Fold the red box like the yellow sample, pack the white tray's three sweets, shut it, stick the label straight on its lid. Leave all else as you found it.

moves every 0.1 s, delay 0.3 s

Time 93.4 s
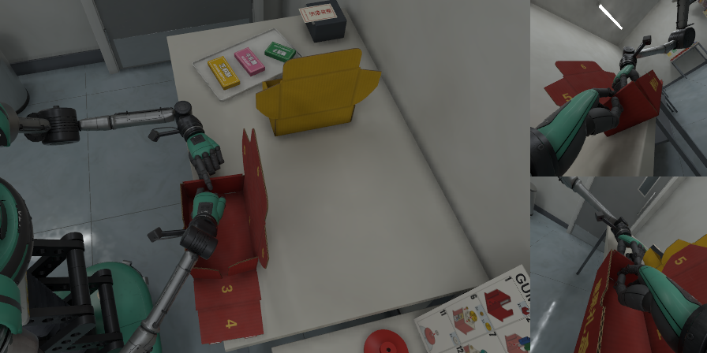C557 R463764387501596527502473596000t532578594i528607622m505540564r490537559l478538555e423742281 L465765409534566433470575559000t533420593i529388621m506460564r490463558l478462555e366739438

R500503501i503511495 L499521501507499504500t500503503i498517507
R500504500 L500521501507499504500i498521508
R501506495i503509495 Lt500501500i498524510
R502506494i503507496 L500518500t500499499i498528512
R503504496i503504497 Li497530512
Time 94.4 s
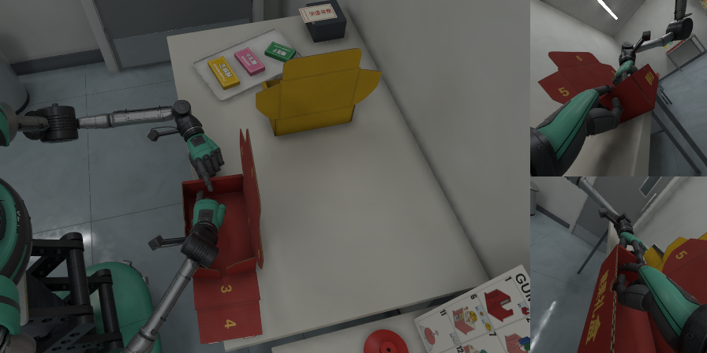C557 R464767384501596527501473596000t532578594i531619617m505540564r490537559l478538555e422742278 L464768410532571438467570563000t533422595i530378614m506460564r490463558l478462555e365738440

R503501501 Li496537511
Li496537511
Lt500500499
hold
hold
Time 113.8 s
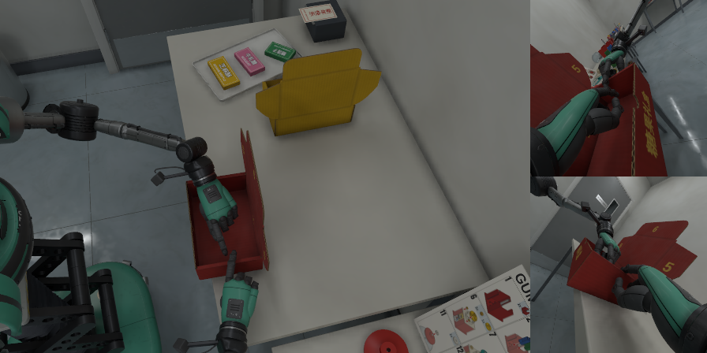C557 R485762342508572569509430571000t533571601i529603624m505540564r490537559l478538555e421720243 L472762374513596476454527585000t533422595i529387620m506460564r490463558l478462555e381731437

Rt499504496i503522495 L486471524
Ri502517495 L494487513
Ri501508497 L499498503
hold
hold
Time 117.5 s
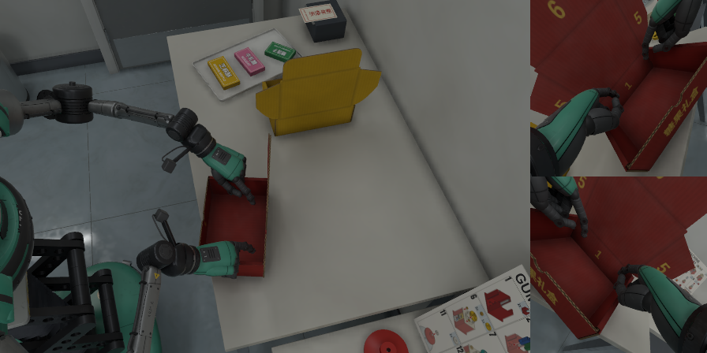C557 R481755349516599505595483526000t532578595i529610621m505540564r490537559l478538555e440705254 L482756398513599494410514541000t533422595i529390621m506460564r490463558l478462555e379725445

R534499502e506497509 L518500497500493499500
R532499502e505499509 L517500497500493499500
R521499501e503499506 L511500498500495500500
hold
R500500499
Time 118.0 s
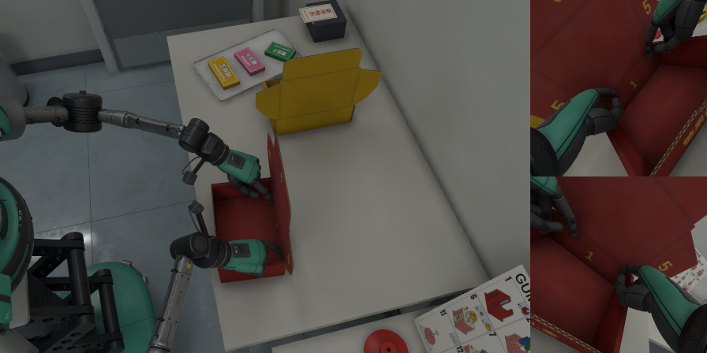C557 R497756350513599502597487520000t532578595i529610621m505540564r490537559l478538555e444704261 L492757397513599496404514525000t533422595i529390621m506460564r490463558l478462555e386726439

hold
hold
hold
R486485501 L487484496
R473470501 L474469494
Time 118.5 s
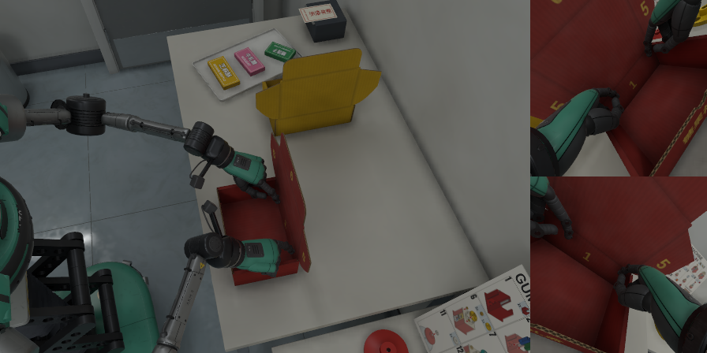C557 R502756350514599503597486520000t532578595i529610621m505540564r490537559l478538555e445704262 L495757396513599497403514521000t533422595i529390621m506460564r490463558l478462555e388725437

R471460494500499499500 L469464501500498500500
R477460484500497499500 L471471512500495501500
R485463471500493500500 L473484526500490502500
R490467462500489500500 L473495538499486503500
R491468457501487499500 L472500543499485503500
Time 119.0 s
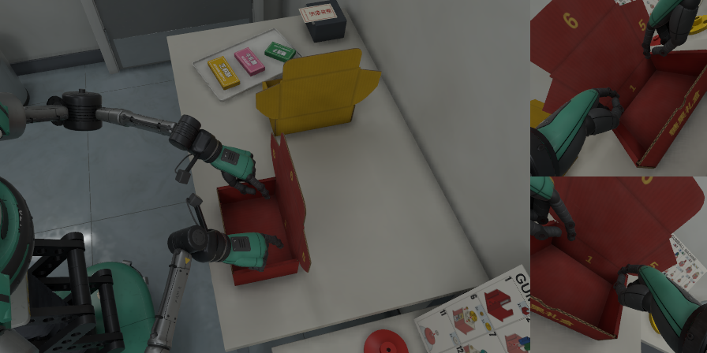C557 R494746350514599503597485521000t532578595i529610621m505540564r490537559l478538555e444701259 L487748395514599497403514520000t533422595i529390621m506460564r490463558l478462555e384725441

R491469457501487499500 L472500544499485503500
R491469457501488499500 L472501544500484503500e469492520
R492469457501488499500 L472501545500484503500
R492470457501487499500 L473501545500484502500
R491469458500487499500 L473501543499485502500
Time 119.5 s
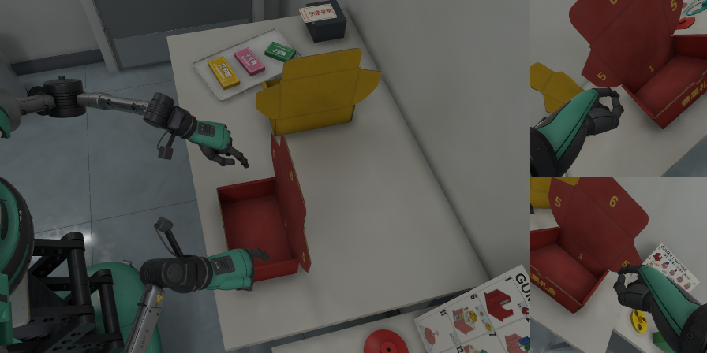C557 R488729331516599507591483538000t532578595i529610621m505540564r490537559l478538555e430690237 L473744414511599499401511497000t533422595i529390621m506460564r490463558l478462555e370724451

R491469458501488499500 L472501543499485503500
R492471460501489499500e458488487 L472501544500485503500
R496482474501492500500 L473501544500485503500
L474501544500484503500
R501500499 L474501544499484503500
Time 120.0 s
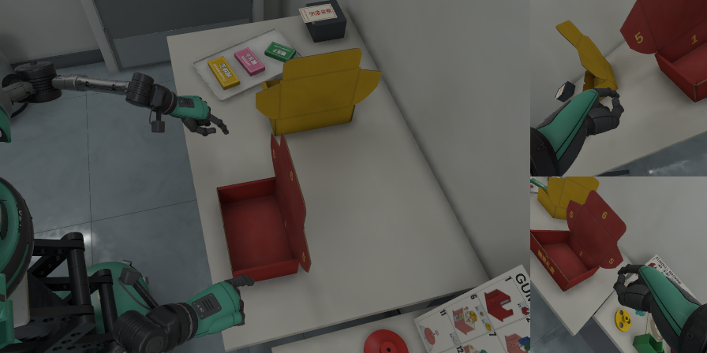C557 R483711307517598512579480558000t532578595i529610621m505540564r490537559l478538555e400677221 L457745440506600500406506466000t533422595i529390621m506460564r490463558l478462555e350716461

L474501544499485503500
L473500544500485503500
L474500540500485502500
L484500525500491501500
L494500509500497501500
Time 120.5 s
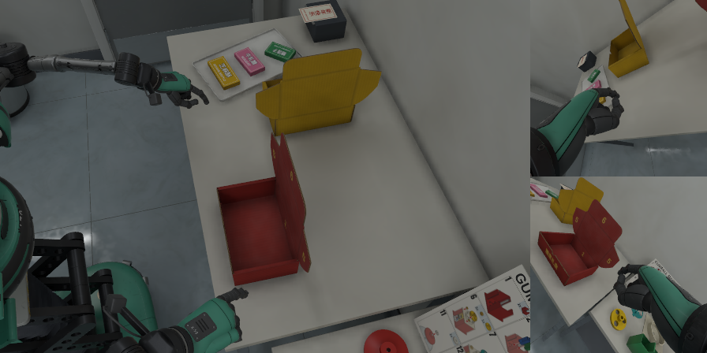C557 R482708302516598513576479562000t532578595i529610621m505540564r490537559l478538555e398677221 L444746461502600500418502443000t533422595i529390621m506460564r490463558l478462555e339707465

L500500501
hold
hold
hold
B501502498
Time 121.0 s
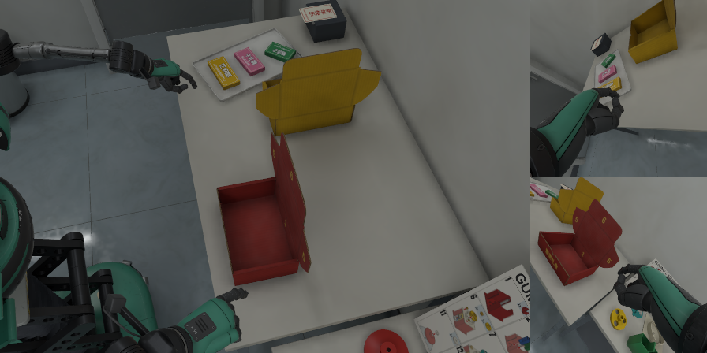C557 R482708302516598513576479562000t532578595i529610621m505540564r490537559l478538555e398677221 L437746473500600500426500432000t533422595i529390621m506460564r490463558l478462555e333700466

B505511492
R500500501 B511523483
B517536474
B522545468
B525553463
B527556459
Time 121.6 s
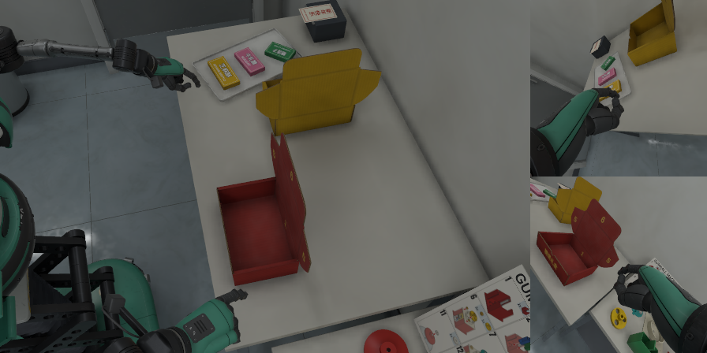C557 R482708302516598513577479560000t532578595i529610621m505540564r490537559l478538555e395677224 L440745474500600501425500434000t533422595i529390621m506460564r490463558l478462555e337700472

B528557458
B527555459
B525551463
B521544468
B516534475
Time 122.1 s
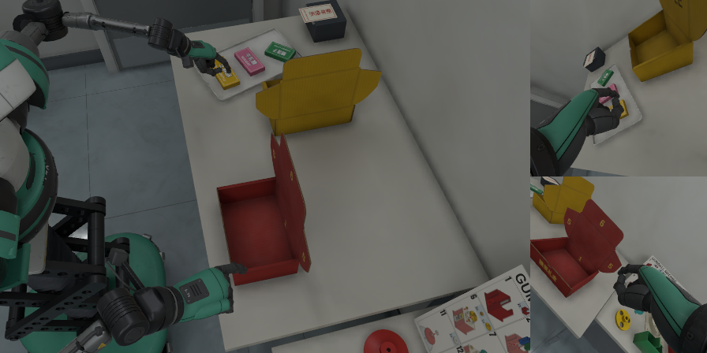C557 R480708317518598510585479549000t532578595i529610621m505540564r490537559l478538555e384677249 L462746492500600500416500445000t533422595i529390621m506460564r490463558l478462555e359700502

B510522483
B505510492
hold
hold
hold
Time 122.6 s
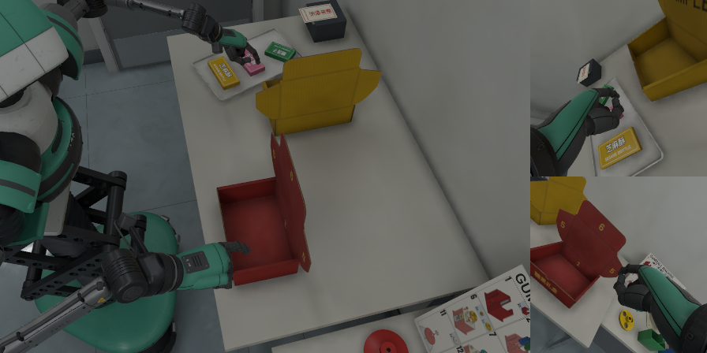C557 R480708327519598508589480540000t532578595i529610621m505540564r490537559l478538555e377677269 L481746503499600500411499454000t533422595i529390621m506460564r490463558l478462555e379700523

hold
hold
hold
hold
hold
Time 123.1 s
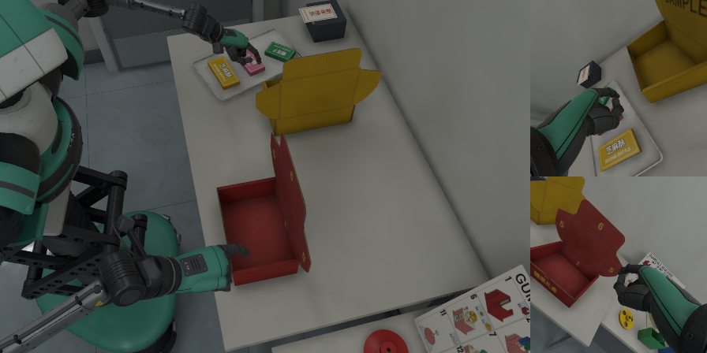C557 R480708326519598509589479540000t532578595i529610621m505540564r490537559l478538555e377677270 L482746502500600500411500455000t533422595i529390621m506460564r490463558l478462555e380700524

Lt500501501i499500500
Lt499514515i498501502m500501510r500501503
Lt494541529i495503502m499492537r500502525l502505510
Lt489567528i494504502m499464555r498477556l500497537
Lt487568514i495503501m500442546r497442558l496465552
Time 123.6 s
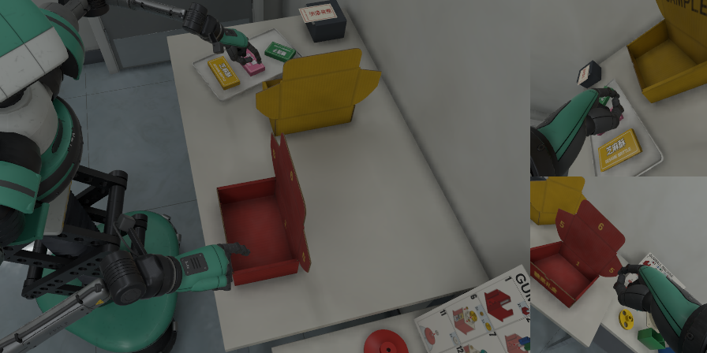C557 R480708326519598508589479540000t532578595i529610621m505540564r490537559l478538555e377677270 L482746502500600500411500455000t533422595i529390621m506460564r490463558l478462555e380700524

Lt488549501m500450522r498431533l487438536
Lt492527496m498473504r499453506l493441510
Lt496512497m499484500r500482498l501469495
Lr500494499l503488495
Ll502493496
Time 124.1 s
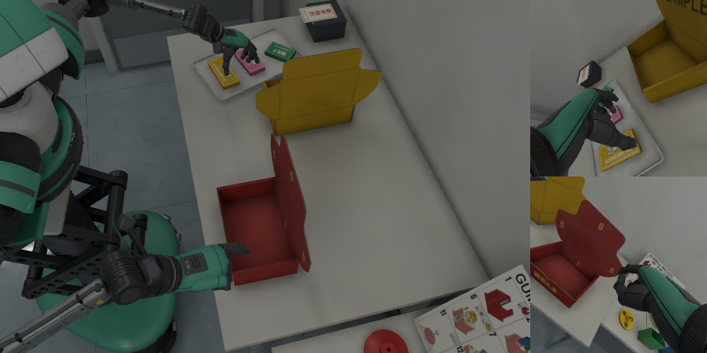C557 R480708326519598508589480540000t532578595i529610621m505540564r490537559l478538555e377677270 L482746502500600500411500455083t519500626i522394624m505410626r487413624l470432610e380700524

L497502503t500498501i499505502m500500499r500502499l501498499
L491506509t500493502i499507503m500503500
L487510514t500497501i500506501m500504500r500503500l500503502
L485511516t500496500m500505500r500504500
L485511516t500496500i500500499m500505500r500506500l500503502
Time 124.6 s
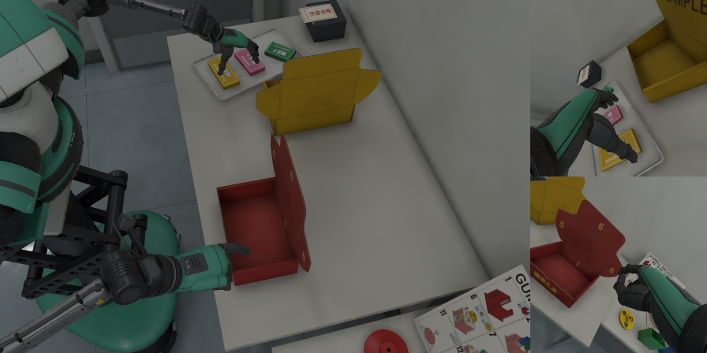C557 R480708326519598508589480540000t532578595i529610621m505540564r490537559l478538555e377677270 L481746502500600500411500455096t515512623i521395624m504394625r487395622l472398603e380699524

L486511515t500496500m500505500l500502501
L486512515t500496500i500501498m500505500r500505500l500503502
L486513516t500496500i500503498m500505500r500505500l500504502
L487515514t500496500i500495499m500505500r500506500
L491518510t500496500i500489499m500505500
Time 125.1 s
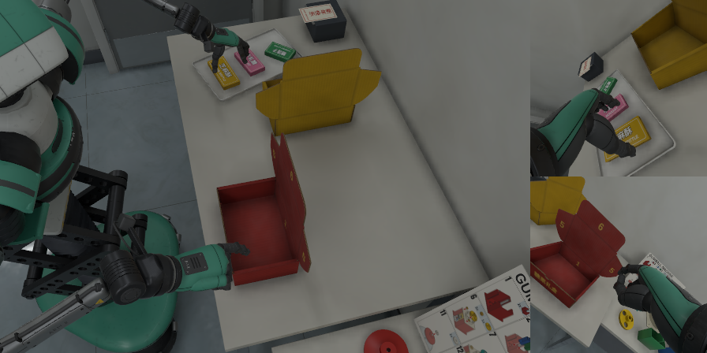C557 R480708326519598508589479540000t532578595i529610621m505540564r490537559l478538555e377677270 L474752511500600500411500455085t515504625i521405627m504402625r488402621l472402606e374678526

L495522505t500496500m500505500r500504500l500504501
L499527502t500499500i500499500m499500500r500500501l500501500
L500523501t500496500i500504501m500501500r500500501
L500512500t499499500i500502501m500502500r500501500l500501501
Lt499498500i500506500
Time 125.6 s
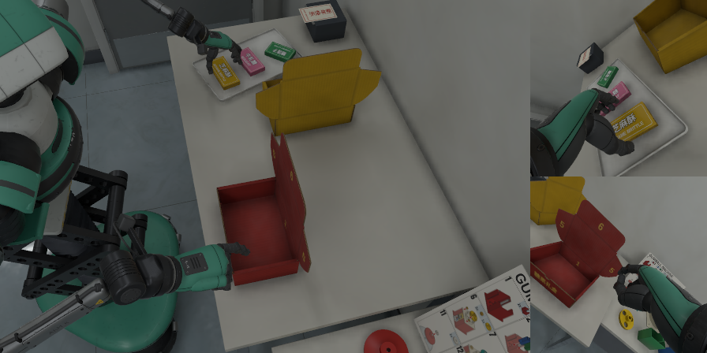C557 R480708326519598508589479540000t532578595i529610621m505540564r490537559l478538555e377677270 L469761517500600500411500455079t515497625i521397625m504410625r488409621l472408608e374672526

Li500506499m500501500
L500500500t500497500i500507499m500503500r500503500l500503501
Li500508499r500503500
Lt500497500i500498500m500502500
Lt500500499i501500500m500501500
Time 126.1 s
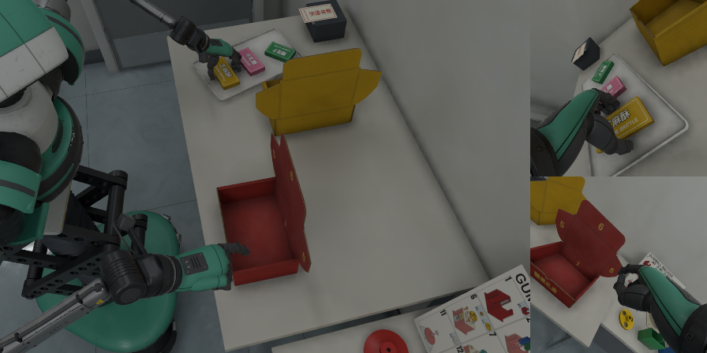C557 R480708326519598508589479540000t532578595i529610621m505540564r490537559l478538555e377677270 L469767517500600500411500454071t515495625i521406626m504412625r488411622l472410609e374678526

Lt500501500
Lt500497500i500504500m500501500
Lt500499500i500500499
Li500504500
Lt500496500i500501500m500502500r500503500l500503500
Lt500498500i500502500r500502500l501500500
Lm500501500r500503500l500502499
Lt500495500i500504500m500501500
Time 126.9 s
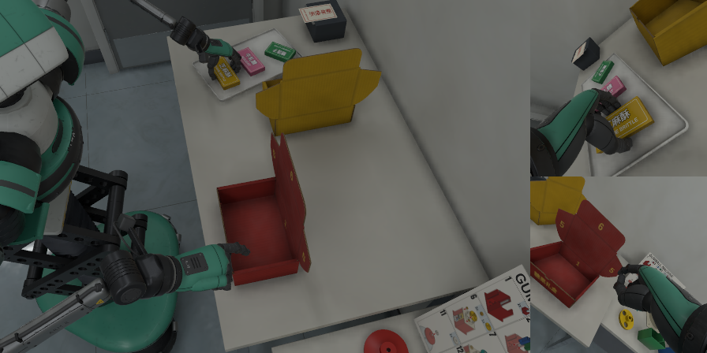C557 R480708326519598508589480540000t532578595i529610621m505540564r490537559l478538555e377677270 L469767517500600500411500454062t515491624i521413625m504415625r488414622l472412610e374678526

Lt501490499i500506500m500503499r500504500l500505500
Lt501488499i500506500m500504499r500504500l500504500
Lr500502500
Lt500489499i500506500m500505500l500503500
L500492500t499489499r500502500
L499477500
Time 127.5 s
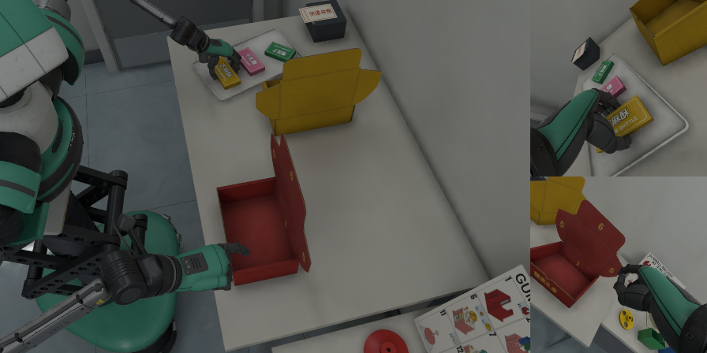C557 R480708326519598508589480540000t532578595i529610621m505540564r490537559l478538555e377677270 L469767517500600500411500454054t516486624i521417625m504417625r488418622l472418609e374678526

L500465500
L499461499
L499468499e498469493
L500482500
hold
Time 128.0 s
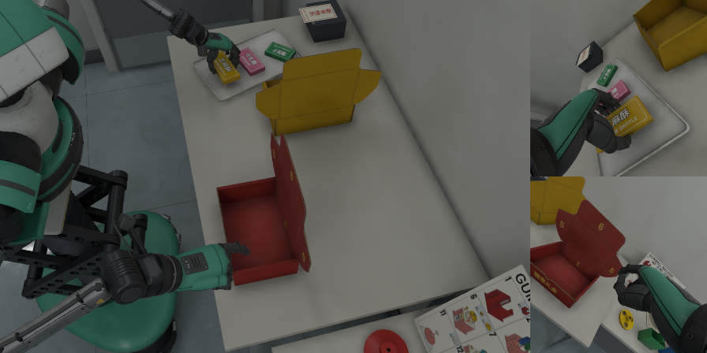C557 R480708326519598508589480540000t532578595i529610621m505540564r490537559l478538555e377677270 L469759517500600500411500454053t515486624i521418626m504418626r488418622l472421609e373670525

L500500500
hold
L500500490498502501500
L502502469496508502500
L503504451494512503500
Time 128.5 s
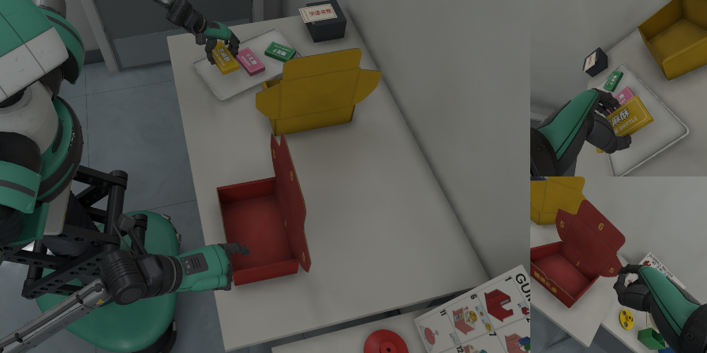C557 R480708326519598508589480540000t532578595i529610621m505540564r490537559l478538555e377677270 L469751517500600500411500454053t515486624i521418626m504418626r488418622l472421609e373662524

L504503444494514503500
L504501446494513503500
L503499451494511503500e499575503
L503497455495509503500e504582495
L504495452495509502500e513571488
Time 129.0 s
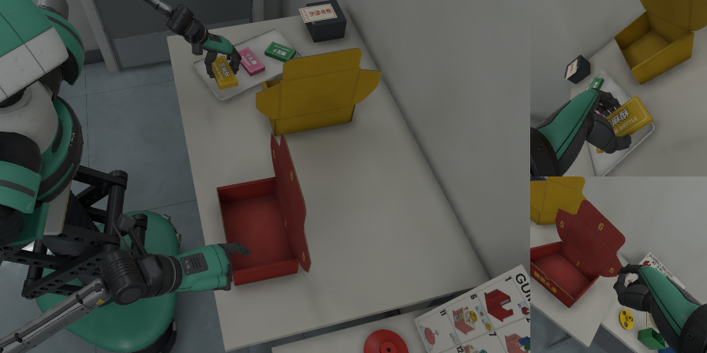C557 R480708326519598508589480540000t532578595i529610621m505540564r490537559l478538555e377677270 L470752499496600493405494468053t515486624i521418626m504418626r488418622l472421609e375670525

L505492446495510502500
L505492445495508502500
L507490445496507501500
L507490446497505501500
L508489446498504501500
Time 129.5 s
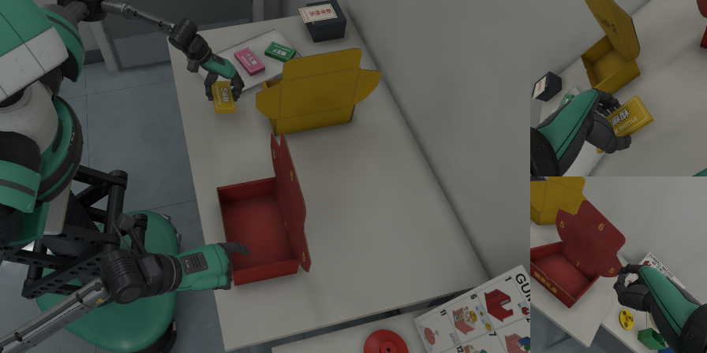C557 R480708326519598508589480540000t532578595i529610621m505540564r490537559l478538555e377677270 L471750473488598485402487487053t515486624i521418626m504418626r488418622l472421609e380706522

L509488446
L510488446500501499500e543511470
L511489446500500498500e542507468
L512491447501499498500e541506462
L513493446502497498500
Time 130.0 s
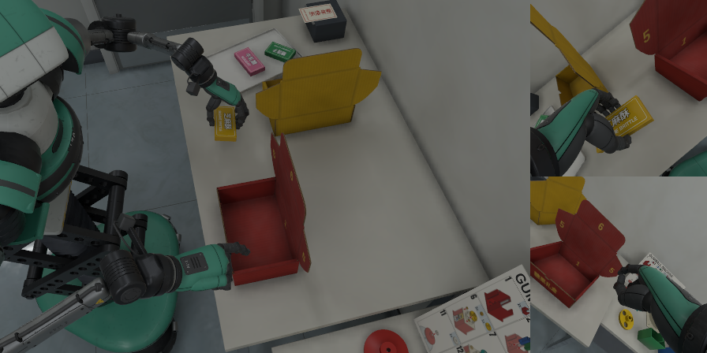C557 R480708326519598508590480540000t532578595i529610621m505540564r490537559l478538555e377677270 L475745443485597482401484497053t515486624i521418626m504418626r488418622l472421609e400723508

L515494446503496497500
L515497446504496497500
L516499446504496496500
L517501446504495496500e528490451
L517503446505494496500e528480454
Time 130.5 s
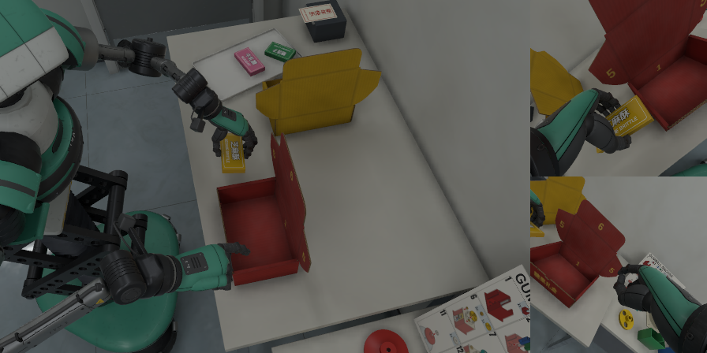C557 R480708326519598508590480540000t532578595i529610621m505540564r490537559l478538555e377677270 L481741415489598485401488493053t515486624i521418626m504418626r488418622l472421609e421726487

L518505447505494496500e523478452
L518509449505495496500e515483448
L516516455505496496500e510485454
L512526464504496497500t498489499e509482466
L508539480e506486485
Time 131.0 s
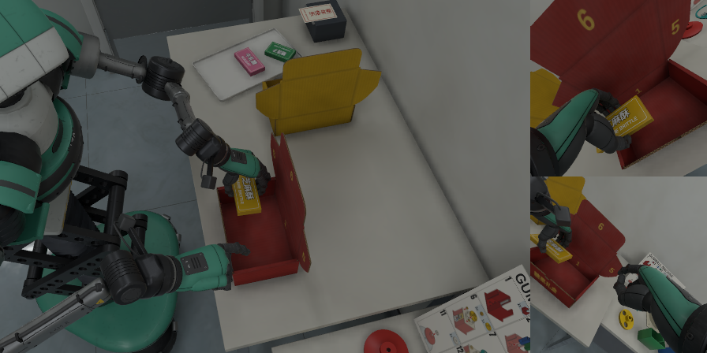C557 R480708326519598508590480540000t532578595i529610621m505540564r490537559l478538555e377677270 L490742386496600494402495483053t515486624i521418626m504418626r488418622l472421609e436719461

L503548494e503492499
L500545502e501498504
L500534503t500491499i500504499m500503499e499503503
L500519501t500497500i500501500m500501500r500501500e499504501
Lt500501500i500499500m500499500r500499500l500499500
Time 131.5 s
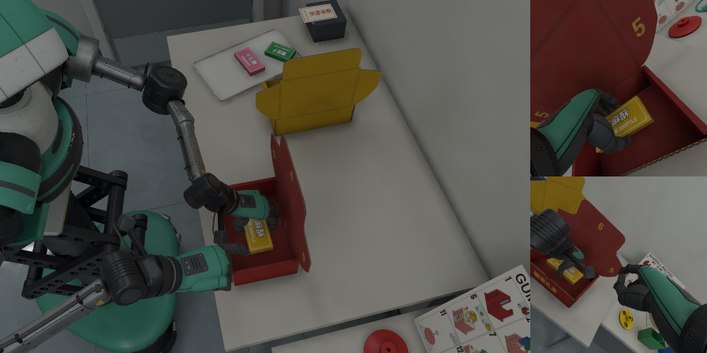C557 R480708326519598508589480540000t532578595i529610621m505540564r490537559l478538555e377677270 L495758371500600501402501478053t514486624i521418626m504418626r488418622l472421609e439711446

Lt500501500i500498500m500499500r500498500l500498500
Lt500502500i500498500m500498500r500498500l500497500
Lt500502500i500498500m500497500r500497500l500497500
Lt500503500i500497500m500497500l500497500
Lt501506500i500496500m500494500r500496500l501495500
Lt501505500m500494500
